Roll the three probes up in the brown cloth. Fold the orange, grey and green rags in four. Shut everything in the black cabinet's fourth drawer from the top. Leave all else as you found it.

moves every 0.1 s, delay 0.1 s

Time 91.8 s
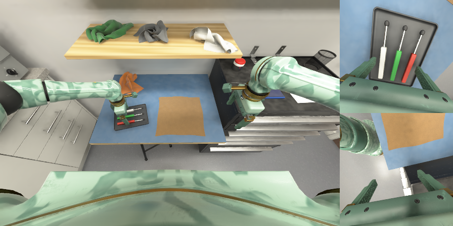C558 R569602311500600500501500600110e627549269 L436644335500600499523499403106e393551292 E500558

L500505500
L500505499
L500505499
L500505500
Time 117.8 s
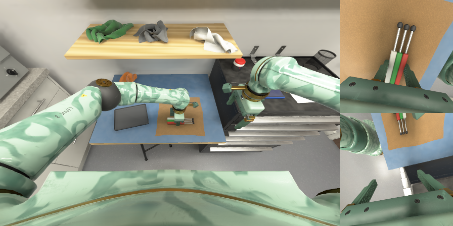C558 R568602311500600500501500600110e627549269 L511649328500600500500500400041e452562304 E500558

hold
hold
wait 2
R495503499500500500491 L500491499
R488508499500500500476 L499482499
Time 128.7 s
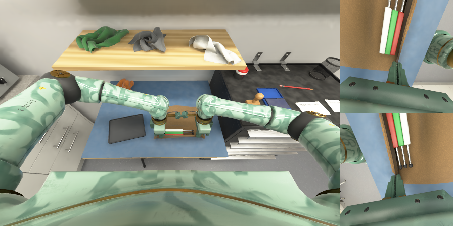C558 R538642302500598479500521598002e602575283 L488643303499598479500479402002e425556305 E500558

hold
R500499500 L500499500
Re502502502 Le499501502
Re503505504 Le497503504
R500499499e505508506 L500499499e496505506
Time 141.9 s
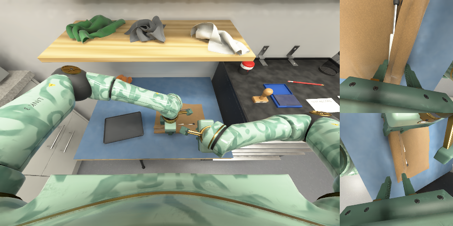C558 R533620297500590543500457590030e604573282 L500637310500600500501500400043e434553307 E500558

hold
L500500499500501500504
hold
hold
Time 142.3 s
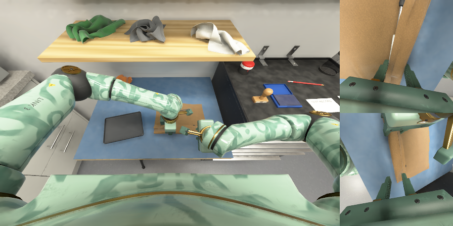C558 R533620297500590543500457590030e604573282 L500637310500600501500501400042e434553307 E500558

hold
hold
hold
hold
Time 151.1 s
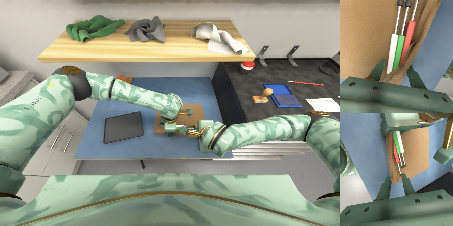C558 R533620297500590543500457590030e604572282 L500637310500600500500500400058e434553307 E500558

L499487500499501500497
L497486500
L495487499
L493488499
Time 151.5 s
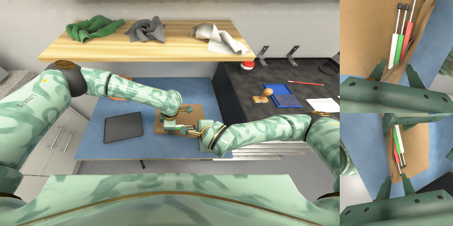C558 R533620297500590543500457590030e604573282 L500632310500600500499500400055e433550307 E500558

L491488500500500501496
L489489500
L488490500
L489492499
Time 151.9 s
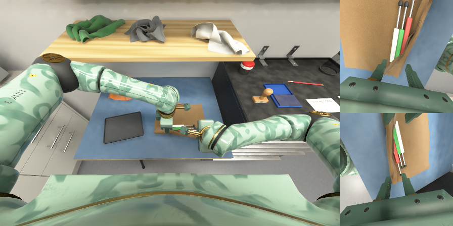C558 R533620297500590543500457590030e604573282 L496627310499600500499500400051e429546308 E500558

L491495499
L495497499
hold
hold
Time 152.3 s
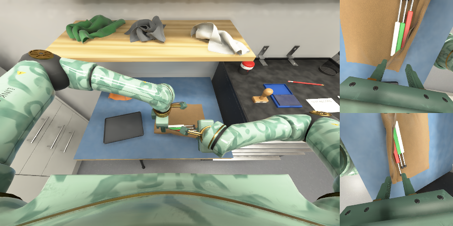C558 R533620297500590543500457590030e605573282 L492624309500600500499500400051e425544307 E500558

L500500500
hold
hold
R504500501498500500497
R508501503495500500491
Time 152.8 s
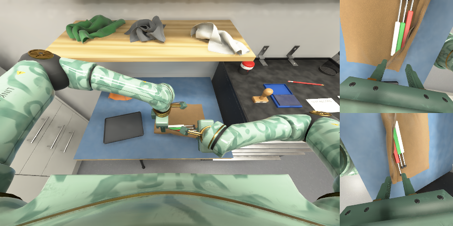C558 R533620297500591542500458591030e604572282 L492624310499600500499500400051e425544307 E500558

R512503505492500500500
R514504507490500500494
R515505508489500500500
R514506508489500500495
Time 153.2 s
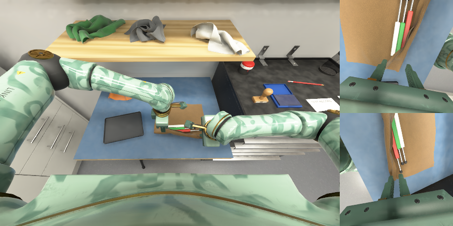C558 R538621299500595531500469595015e610568280 L492624310499600500499500400051e425544307 E500558

R512507508489500500500
R510507508489500500500
R509508509490500500500
R509509509491500500491
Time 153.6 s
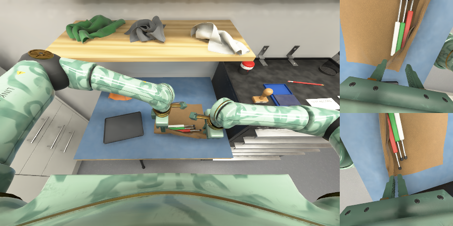C558 R543624303500599515500485599009e613565279 L492624310499600500499500400051e425544307 E500558

R509511510492500500500
R507513509492500500500
R504515505494500500500
R502515502496500500500
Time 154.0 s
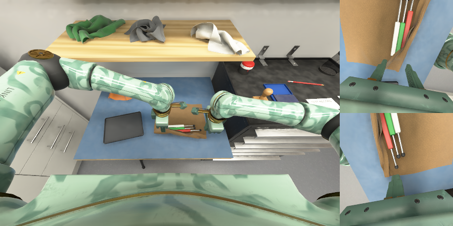C558 R547630307500600502500498600000e613564279 L492624310499600500499500400051e425544307 E500558

R500513500
R500510499
R500505499
hold
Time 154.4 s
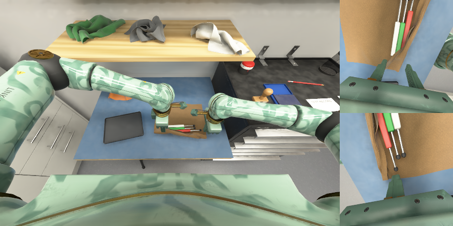C558 R547635307500600500500500600000e612567279 L492624310499600500499500400051e425544307 E500558

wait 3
R500500500
R500501500
R499503500500500499500
R499504500
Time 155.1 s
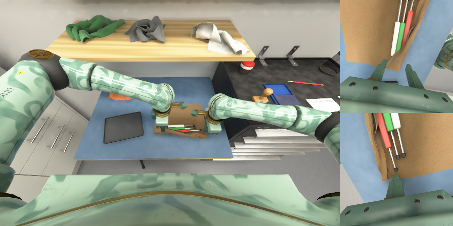C558 R547635307500600500500500600000e612567279 L492624310499600500499500400051e425544307 E500558

R499504499
R499503499
R500502500
R500501500
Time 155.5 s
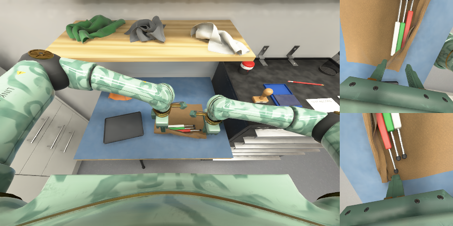C558 R546637307500600500500500600000e611568279 L492624310499600500499500400051e425544307 E500558

hold
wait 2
R499499500
R497499500
R496500499
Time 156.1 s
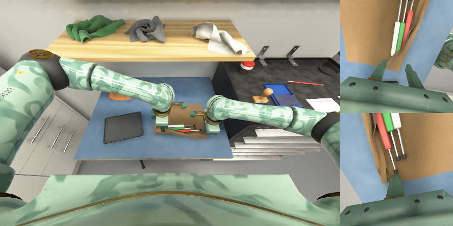C558 R546637307500600500500500600000e611568279 L492624310499600500499500400051e425544307 E500558

R495500499
R494499499
R494499500
R494499500
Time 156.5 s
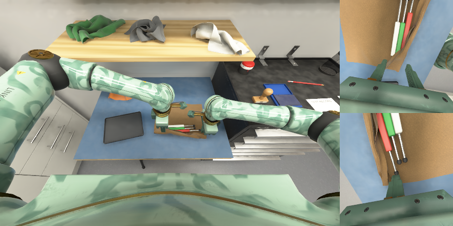C558 R544637307500600500500500600000e610569280 L492624310499600500499500400051e425544307 E500558

R494500500
R494500499
R494499499
R494499499
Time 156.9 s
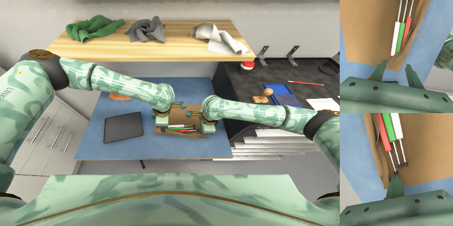C558 R542637307500600500500500600000e608570281 L492624310499600500499500400051e425544307 E500558

R494499500
R494499500
R494500500
R495500499
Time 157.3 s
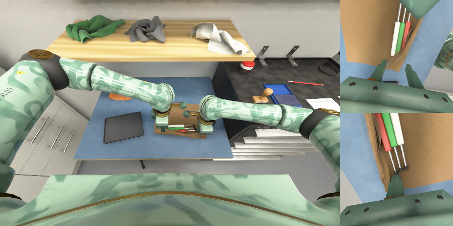C558 R539637307500600500500500600000e606570283 L492624310499600500499500400051e425544307 E500558

R496499499
R497499500
R498500500
hold
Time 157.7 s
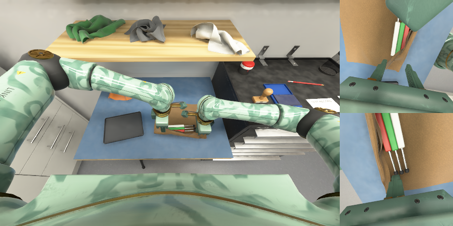C558 R537637307500600500500500600000e604570284 L492624310499600500499500400051e425544307 E500558

hold
hold
R503498499
R505495499500500501510
R506492500500500501508
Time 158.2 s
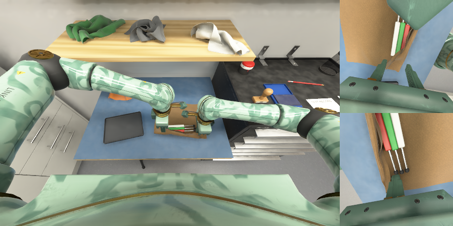C558 R538637307500600500500500600000e605570283 L492624310499600500499500400051e426544307 E500558

R506491499500500500506
R506489498
R505488496500500500518
R504487495
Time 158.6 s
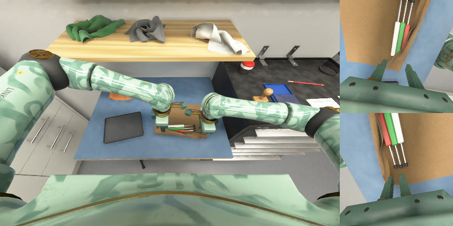C558 R541633306500600500500500600025e608568283 L492624310499600500499500400051e425544307 E500558

R503487495500500500505
R501489495
R501492496
R501495497
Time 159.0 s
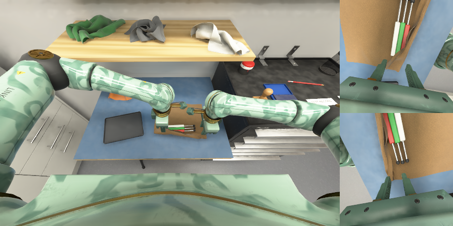C558 R541628304499600500500500600030e610565282 L492624310499600500499500400051e425544307 E500558

hold
hold
hold
R500502499 L497500502500502500495
R501503497 L493500506500505499489
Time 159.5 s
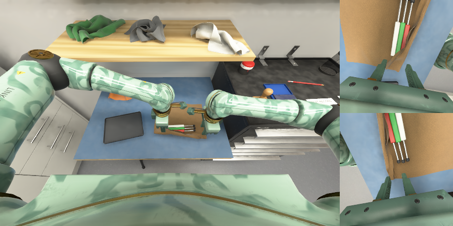C558 R542627304500600500500500600030e610564282 L492624310499600500499500400051e425544307 E500558

R502505496 L490501509500508499500
R502507496500500499497 L488503509500510500493
R502509496 L489504508501512500500
R502509496 L492505507501511500500
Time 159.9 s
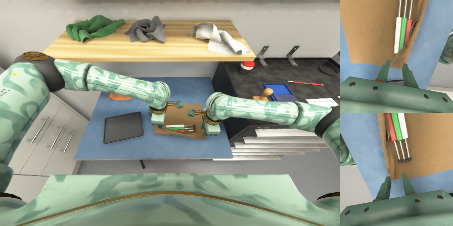C558 R542629303500600500500500600029e611565281 L488625313500600499489499401033e422545306 E500558

R501509497 L494508504500508500500
R500509498 L497510501500504500500
R500507499 L498510500
R500505499 L499508500
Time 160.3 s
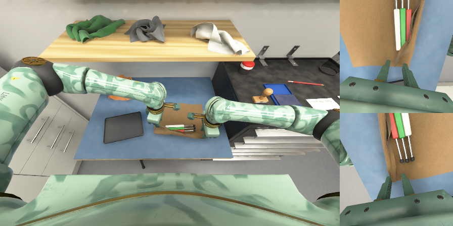C558 R543633302500600500500500600027e611567280 L486628315500600500477500403033e419547305 E500558

R500502500 L500505500
hold
hold
hold
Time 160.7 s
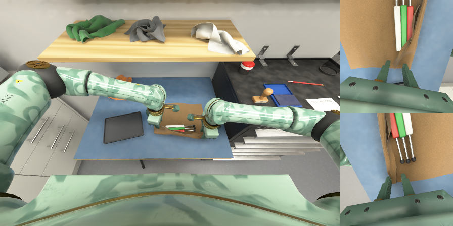C558 R543635302500600500500500600027e610568280 L486631315500600500477500403033e420549305 E500558

R500500500 L500500500
R500501500 L500502500500501500500
R500502499 L500504499
R500503499 L500505499
R500503500 L500505500
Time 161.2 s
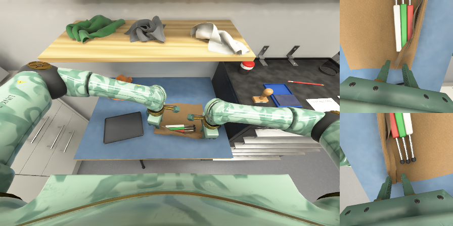C558 R543635301500600500500500600027e610568280 L486632315500600500476500403033e420549305 E500558

R500503500 L500506500
R500502500 L500506500
R500502500 L500505500
R500502500500500501500 L500504500
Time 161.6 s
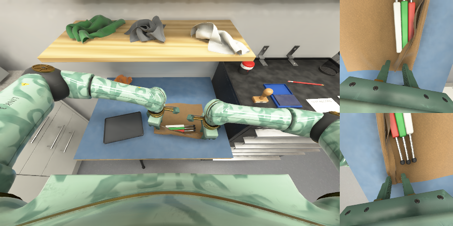C558 R543637302500600500500500600027e610569279 L486635315500600500476500403033e420551305 E500558

R500502500 L500503500
hold
hold
hold
R500500499500500500496 L500500499500500500493
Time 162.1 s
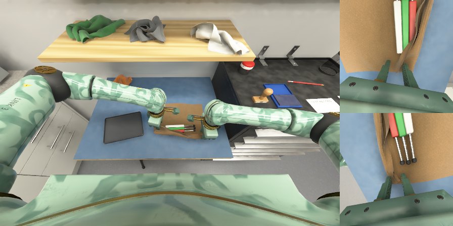C558 R543637302500600500500500600027e610569279 L486636315500600500476500403033e420552305 E500558

R500500498500500500491 L500500499500500500487
hold
R500499498500500500495 L500499500500500500494
hold
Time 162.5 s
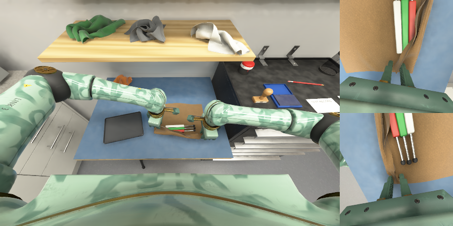C558 R543637301500600500500500600013e610569279 L486636315500600500476500403014e420552305 E500558

R500500499500500500493 L500500500500500500486
R500500499500500500493
R500500498
hold
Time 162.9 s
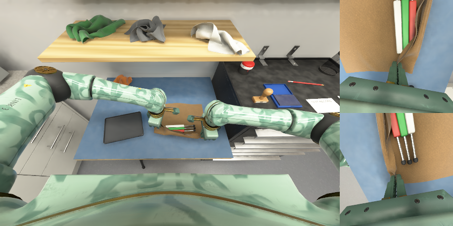C558 R543637301499600500500500600004e611569279 L486636315500600500476500403002e421552305 E500558

hold
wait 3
R500498499 L500498499
R500495499499500499500 L500496499499499500500
R500492500498500499500 L499494498498498500500
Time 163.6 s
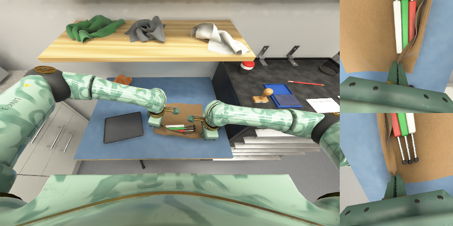C558 R543637301500600500500500600003e611569279 L486636315500600500476500403002e420552305 E500558

R500490501497500500495 L499494498497497500500
R500489502496500500500 L500493498497497500500
R501489502497500500500 L500493499497497500500
R500490502497500500500 L499493498496497500500
